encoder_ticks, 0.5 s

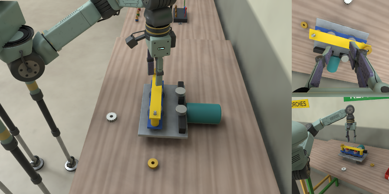R joints -40 111 67 92 67 110 104, 696 -88 207, 0 0 -100, -26 96 -1, 43. Torso joints 603. Base. Camera 708 -646 670, -6 70 -71, 100 7 -1
1597,3309,2812,3090,2812,3303,3235,43,603,0,0,2048

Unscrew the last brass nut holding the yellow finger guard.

1449,3298,2834,3142,2811,3269,3658,43,602,0,0,2048
